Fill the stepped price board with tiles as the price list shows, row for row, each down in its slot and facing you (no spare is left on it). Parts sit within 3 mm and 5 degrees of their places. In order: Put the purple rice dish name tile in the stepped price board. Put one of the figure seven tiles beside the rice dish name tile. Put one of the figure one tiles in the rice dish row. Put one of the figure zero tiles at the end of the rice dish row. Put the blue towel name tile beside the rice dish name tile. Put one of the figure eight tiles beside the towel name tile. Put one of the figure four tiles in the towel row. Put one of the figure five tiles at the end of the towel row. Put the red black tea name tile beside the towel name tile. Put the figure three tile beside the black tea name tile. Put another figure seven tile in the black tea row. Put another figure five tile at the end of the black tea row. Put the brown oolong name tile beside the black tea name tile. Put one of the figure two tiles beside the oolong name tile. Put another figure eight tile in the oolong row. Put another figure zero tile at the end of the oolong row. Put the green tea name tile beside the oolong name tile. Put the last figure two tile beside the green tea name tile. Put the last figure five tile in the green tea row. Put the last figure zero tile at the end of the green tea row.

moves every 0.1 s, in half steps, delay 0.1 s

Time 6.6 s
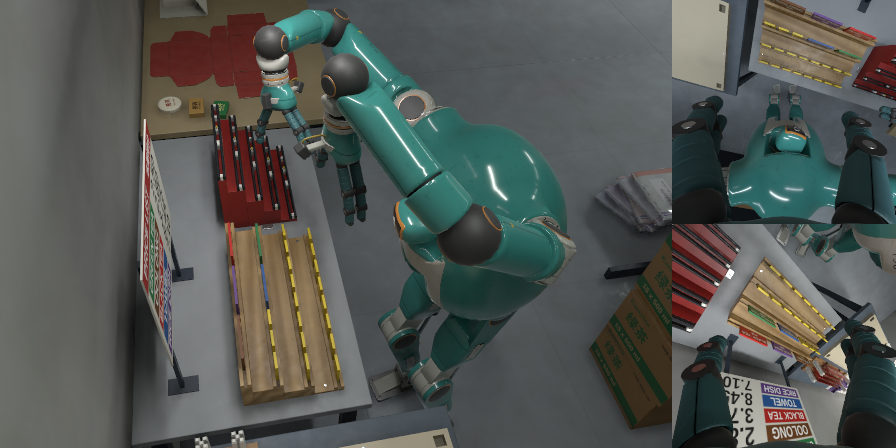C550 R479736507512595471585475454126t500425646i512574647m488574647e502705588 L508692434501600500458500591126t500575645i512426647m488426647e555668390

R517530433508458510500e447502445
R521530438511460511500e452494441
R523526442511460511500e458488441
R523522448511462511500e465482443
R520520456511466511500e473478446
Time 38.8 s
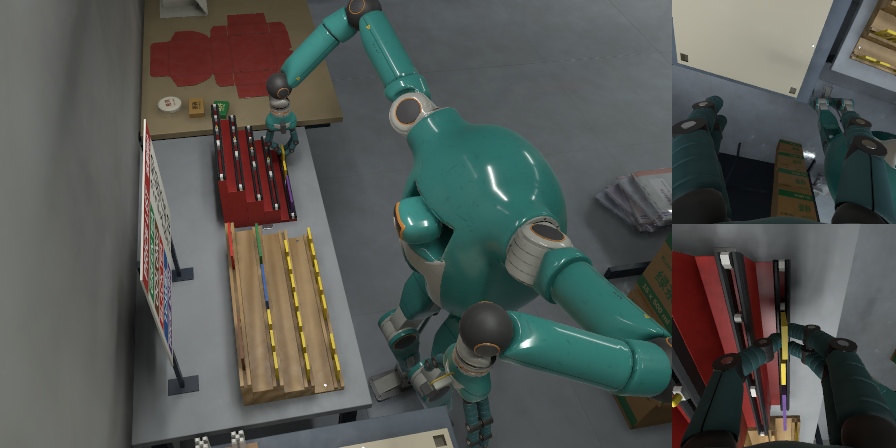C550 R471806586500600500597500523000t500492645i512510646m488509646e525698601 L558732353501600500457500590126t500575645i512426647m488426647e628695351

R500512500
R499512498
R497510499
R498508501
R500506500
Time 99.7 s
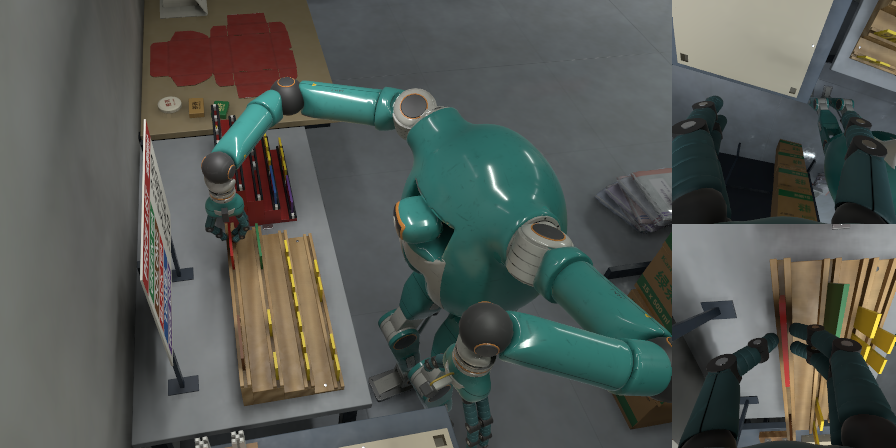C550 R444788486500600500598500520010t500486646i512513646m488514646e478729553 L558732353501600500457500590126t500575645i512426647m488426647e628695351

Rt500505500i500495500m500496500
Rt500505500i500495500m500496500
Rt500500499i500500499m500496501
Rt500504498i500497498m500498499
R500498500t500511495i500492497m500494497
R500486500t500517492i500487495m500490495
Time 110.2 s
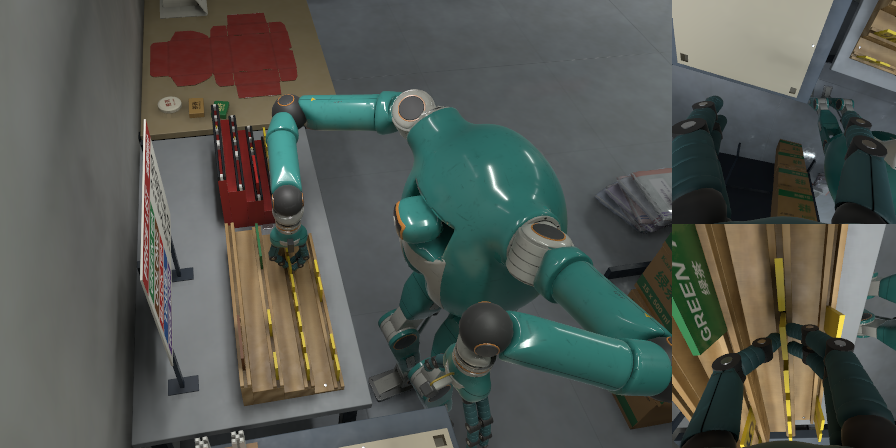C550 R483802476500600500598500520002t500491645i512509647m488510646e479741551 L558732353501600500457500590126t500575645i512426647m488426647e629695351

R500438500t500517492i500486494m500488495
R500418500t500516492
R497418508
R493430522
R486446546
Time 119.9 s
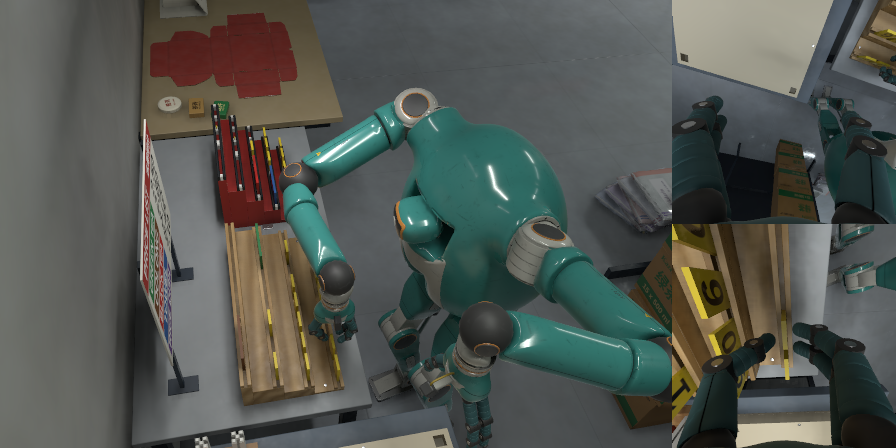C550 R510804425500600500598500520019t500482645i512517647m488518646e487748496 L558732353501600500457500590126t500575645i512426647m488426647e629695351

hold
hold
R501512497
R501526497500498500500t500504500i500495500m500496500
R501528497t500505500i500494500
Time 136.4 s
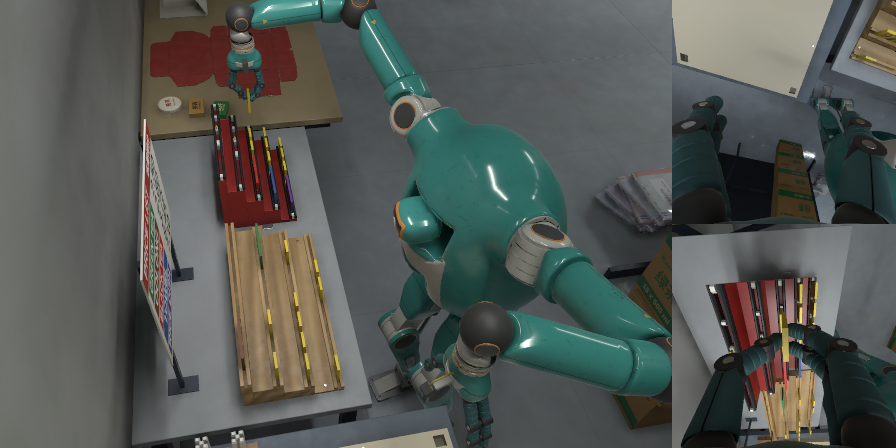C550 R447758589500600500598500520000t500492645i512510646m488510646e521695598 L558732353500600500457500590126t500575645i512426647m488426647e628695351

R494588517500502500500
R497582508
R500562500
R501538497
R499518498
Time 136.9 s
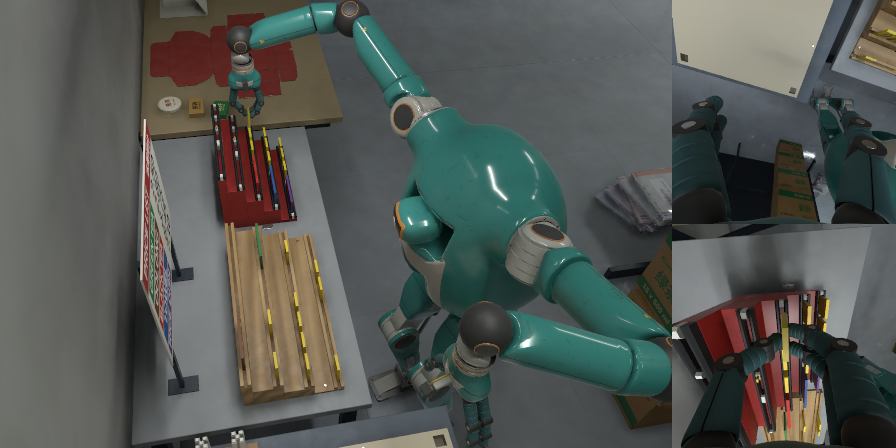C550 R445779594500600500598500519000t500492645i512510646m488510646e518701598 L558732353501600500457500590126t500575645i512426647m488426647e628695351

R500508500
hold
hold
R500500500
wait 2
R500502500500498500500
R499506503500496500500
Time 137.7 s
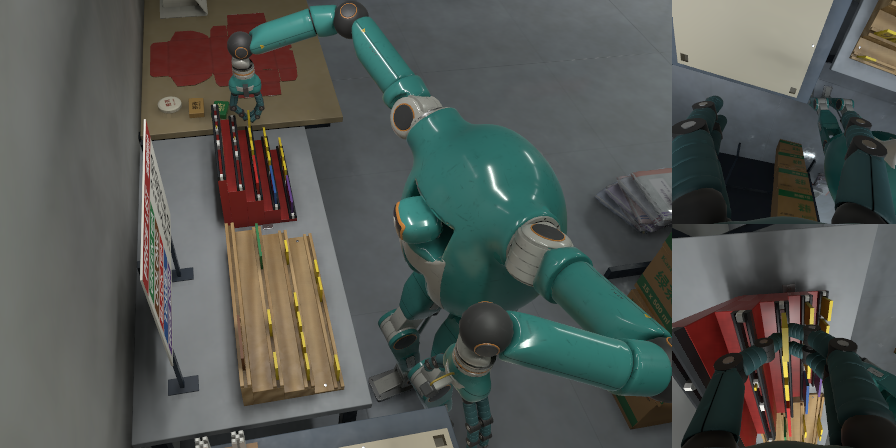C550 R445781594500600500598500519000t500492645i512510646m488510646e517702598 L558732353501600500457500590126t500575645i512426647m488426647e628695351

R497510503500494500500
R498510501
R500510500
R500510500
R499510498
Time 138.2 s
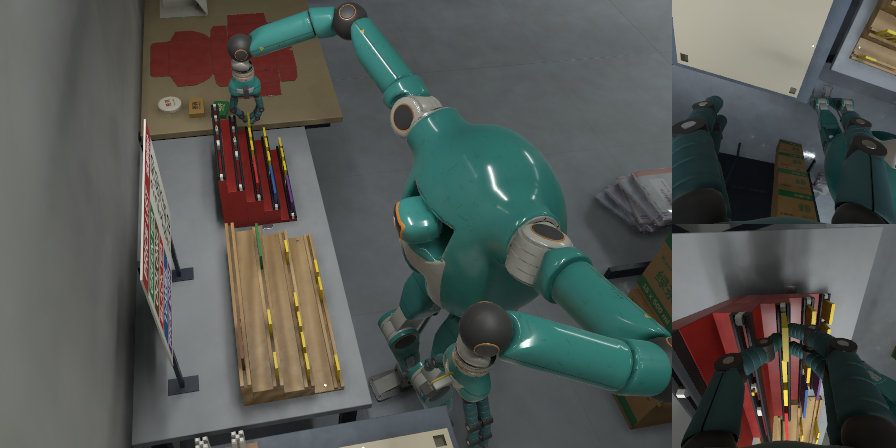C550 R445783595500600500598500522000t500492645i512510646m488510646e517703598 L558732353501600500457500590126t500575645i512426647m488426647e628695351

R497510499
R497512499
R498512501
R500508500t500515492
hold
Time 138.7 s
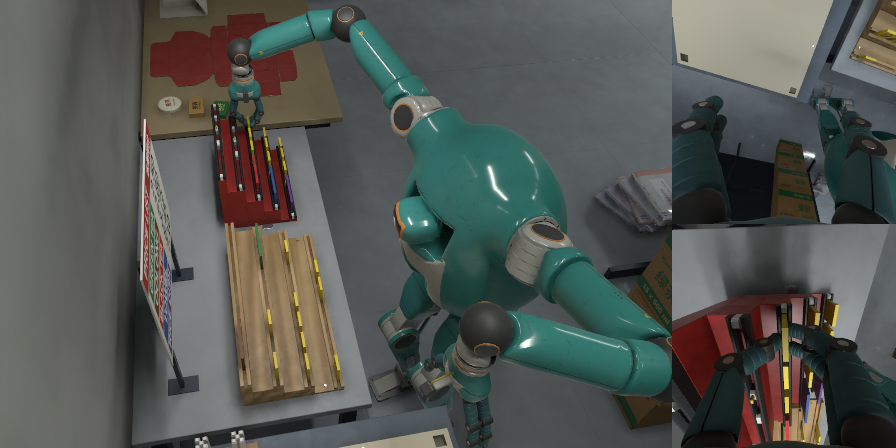C550 R445786594500600500598500522000t500492645i512510646m488509646e516705598 L558732353501600500457500590126t500575645i512426647m488426647e628695351

hold
hold
Rt500508496i500494497m500493497
Rt500500501i500499500m500499500
Rt500499500i500502500m500502500
Rt500498500i500503500m500503500
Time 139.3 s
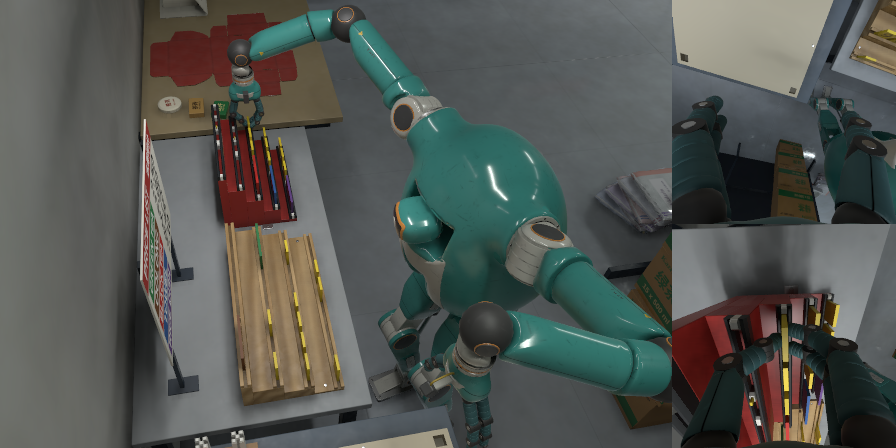C550 R445786594500600500598500522003t500490646i512511646m488510647e516705598 L558732353501600500457500590126t500575645i512426647m488426647e628695351

Rt500497499i500504500m500504500
Rt500491499i500506500m500507500
Rt500492500m500505500
Ri500502500
Ri500501500
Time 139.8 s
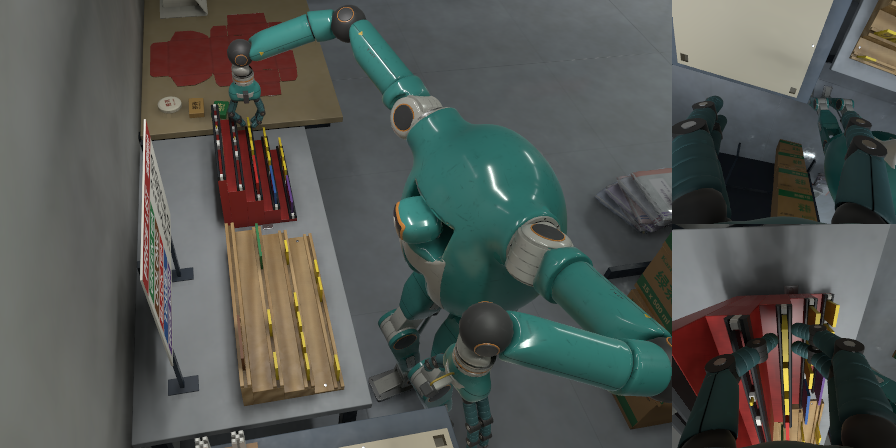C550 R445786594500600500598500522016t500483645i512517646m488517646e516705598 L558732353501600500457500590126t500575645i512426647m488426647e628695351

hold
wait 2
R500484500
R499464498
R501444491
R502438478
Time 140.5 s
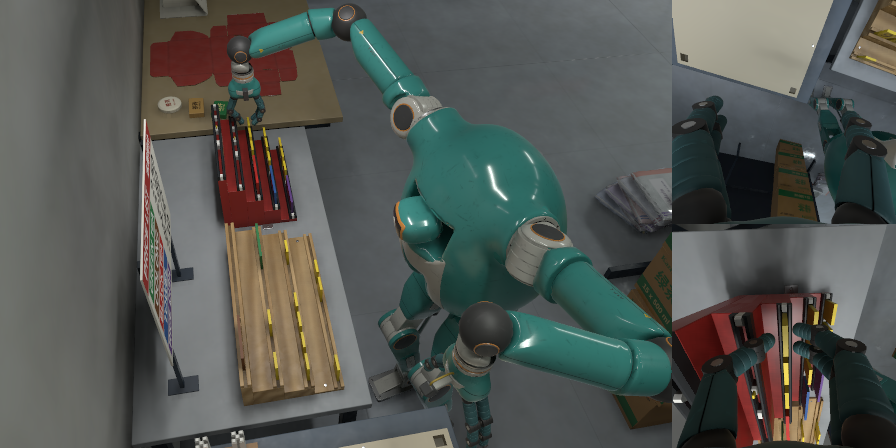C550 R445781594500600500598500522019t500481646i512518646m488517647e517702598 L558732353501600500457500590126t500575645i512426647m488426647e628695351

R504446455
R506462431
R507480412
R507494395500502500500
R507504390
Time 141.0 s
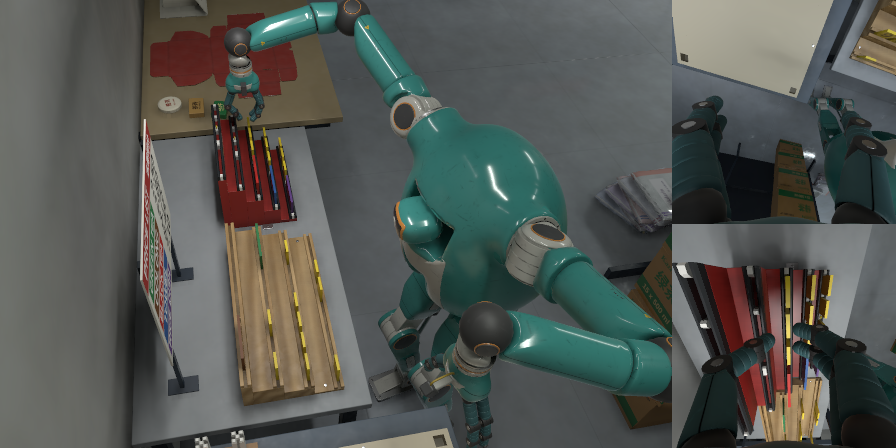C550 R446770577500600500598500522019t500481646i512518646m488517647e516701598 L558732353501600500457500590126t500575645i512426647m488426647e628695351

R507508390
R507508390e460538485
R507508390e453538477
R507506388500500500500
R509512389
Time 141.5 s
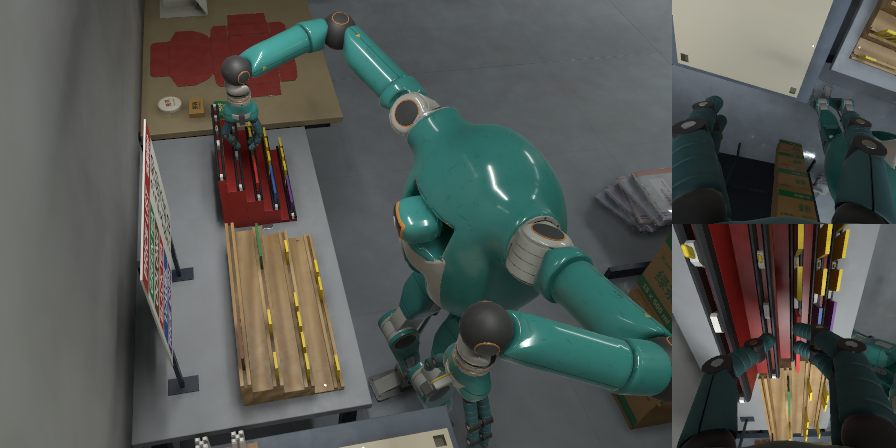C550 R448772550500600500598500521019t500481646i512518646m488517647e508709594 L558732354500600500457500590126t500575645i512426647m488426647e629695351

R507506390
R507508390500502500500
R507508388
R507508390
R509508389
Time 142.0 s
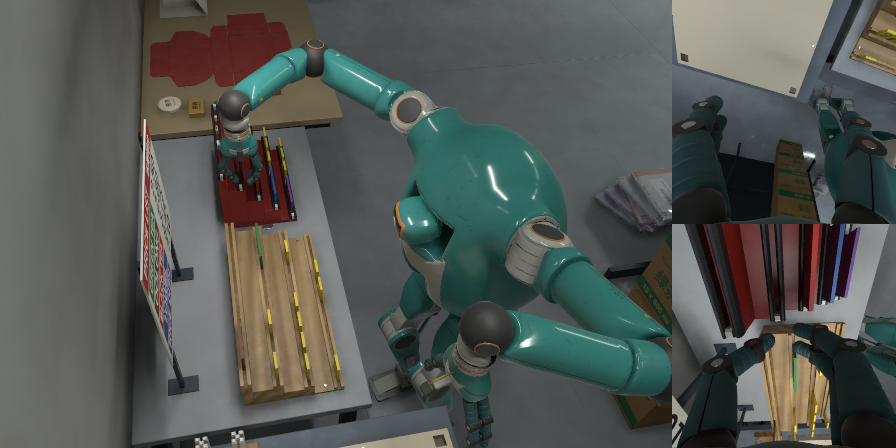C550 R450774519500600500598500521019t500481646i512518646m488517647e492722581 L558732354501600500457500590126t500575645i512426647m488426647e628695351

R509508389
R507508390
R507508388
R509508389
R509508389
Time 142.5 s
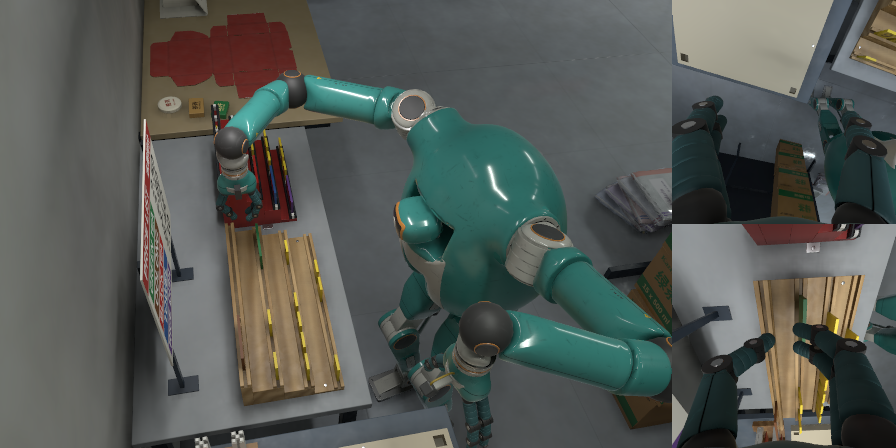C550 R452776486500600500598500521019t500481646i512518646m488517647e478731552 L558732353501600500457500590126t500575645i512426647m488426647e628695351

R509508389
R509508389
R509508389
R510508391500502500500
R509506389
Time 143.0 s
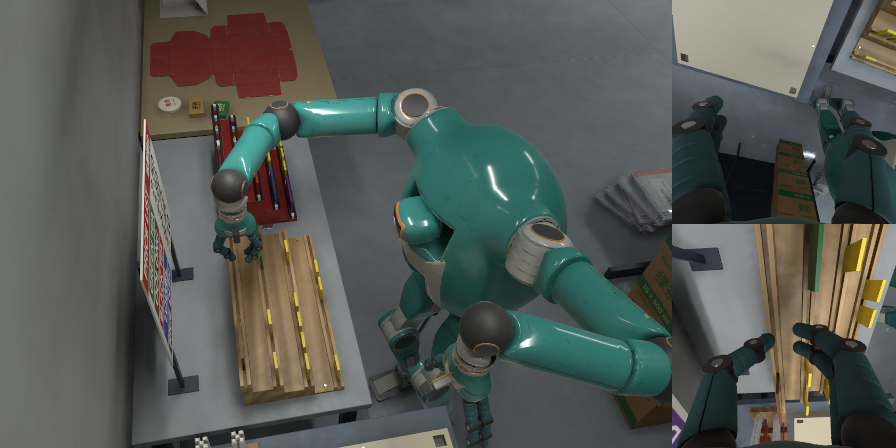C550 R455778456500600500598500521019t500481646i512518646m488517647e475732524 L558732353501600500457500590126t500575645i512426647m488426647e628695351

R509506389
R509508389498500501500
R510508391
R509508407
R507508422
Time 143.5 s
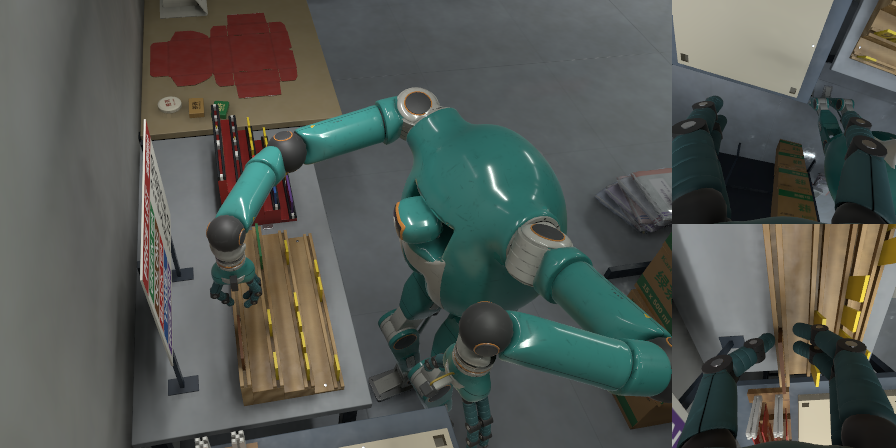C550 R456780429500600500598499520019t500481646i512518646m488517647e481730499 L558732353501600500457500590126t500575645i512426647m488426647e628695351

R503510452
R500510478500500500500
R500508494
hold
hold
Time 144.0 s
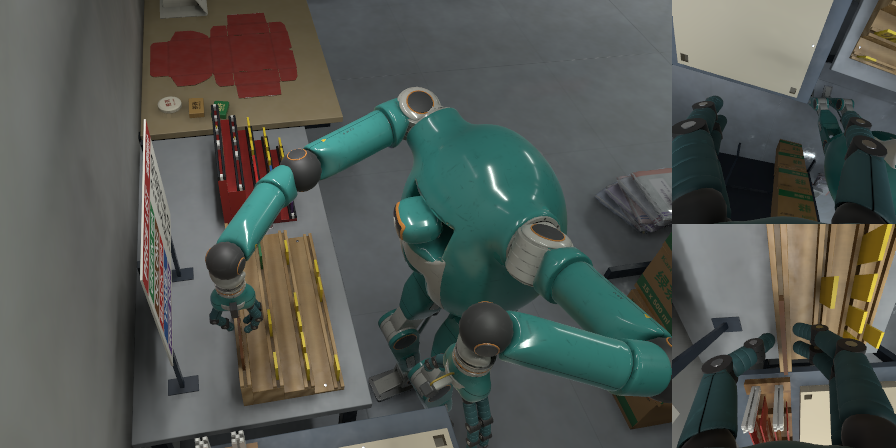C550 R457782417500600501598500520019t500481646i512518646m488517647e489728485 L558732353501600500457500590126t500575645i512426647m488426647e628695351

hold
R499516496
R498530494t500504500i500496500m500496500
R500532496t500505500m500495500
R500524500t500505500i500495500m500495500
